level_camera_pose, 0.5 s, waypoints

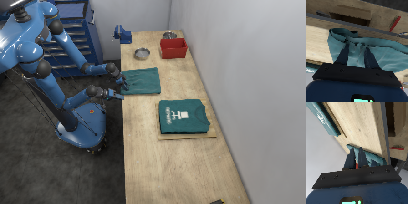R -204 1015 761, 78 59 21, -63 76 18, 13. L -195 1089 937, 41 91 0, -12 6 99, 46. Base. Camera 1991, 2 81 58, 100 -3 0
R449754440578559521437576518013 L451772484541591500488506599046 B500500500

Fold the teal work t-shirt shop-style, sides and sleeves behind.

L452772483541591500488506599067
